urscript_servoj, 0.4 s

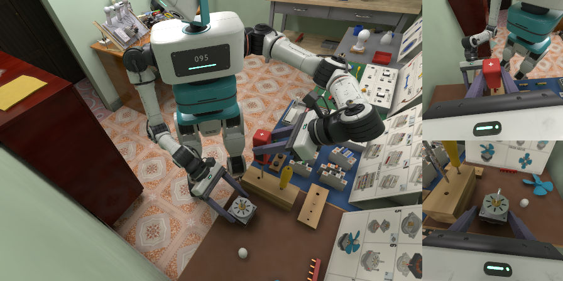R joints 20 0 -24 98 -152 69 -23, 551 40 38, 50 60 -63, 76 -65 0, 90. L joints 86 30 -68 58 -52 111 -86, 476 127 267, -47 -59 -66, -79 62 2, 42. Torso joints 369. Base. Camera 863 -25 759, -66 1 -75, 13 99 -10
servoj([0.3408, 0.0003, -0.4109, 1.7183, -2.6479, 1.1999, -0.3964]) # right
rq_move(75) # right
servoj([1.5086, 0.5314, -1.1844, 1.0086, -0.9162, 1.9301, -1.4986]) # left
rq_move(171) # left
set_torso([0.369])
set_base([0.000, 0.000, 0.0000])

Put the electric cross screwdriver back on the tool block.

servoj([0.3400, 0.0005, -0.4110, 1.7195, -2.6487, 1.1999, -0.3959]) # right
servoj([1.4605, 0.5450, -1.1597, 0.9860, -0.8690, 1.9375, -1.5383]) # left
rq_move(191) # left
set_base([0.000, 0.000, -0.0003])
